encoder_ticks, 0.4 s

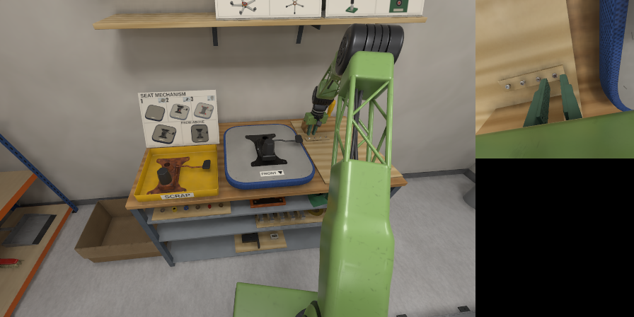R joints 7 52 83 0 45 -20, 980 -119 848, 0 0 -100, -22 98 0, 20. Torso joints 609. Base. Camera 23 203 1534, 72 8 -69, 11 -99 0
2132,2635,2995,2048,2565,1819,20,609,0,0,2048

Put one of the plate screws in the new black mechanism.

2132,2641,2995,2044,2556,1822,20,609,0,0,2048
